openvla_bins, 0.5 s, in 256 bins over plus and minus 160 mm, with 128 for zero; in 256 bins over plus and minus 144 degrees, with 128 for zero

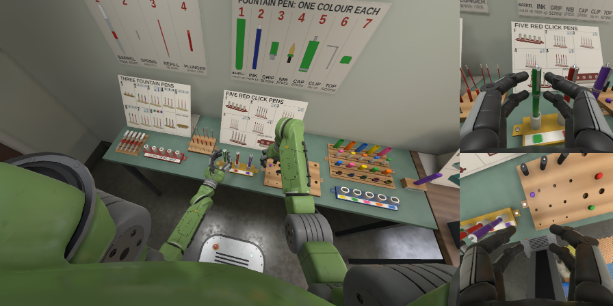R 195 56 785, -1 52 85, 89 39 -23, 54, tips 18 -40 146, 18 30 147, -18 29 147, -18 -31 147. L -29 11 854, 36 -79 50, 93 31 -19, 25, tips 18 20 147, 18 -21 146, -18 -20 146, -18 20 147. Base. Camera 838, 0 -52 -86

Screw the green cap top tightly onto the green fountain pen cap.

156 147 136 128 127 126 48 128 140 128 128 122 128 128 122 128 128 135 128 128 127 128 128 128 128 50 128 128 128 128 128 128 128 128 128 128 128 128 128 128 128
